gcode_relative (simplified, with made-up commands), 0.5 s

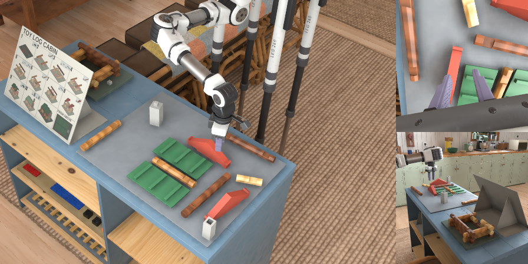R 669 323 126, -2 0 -100, 89 45 -2, 38. Base. Camera 1653 1036 1360, -55 -46 -70, -67 74 5

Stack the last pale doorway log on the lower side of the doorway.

G91 G1 X-5.1 Y97.8 Z-13.3 A-0.3 B0.3 C3.0 S37.6
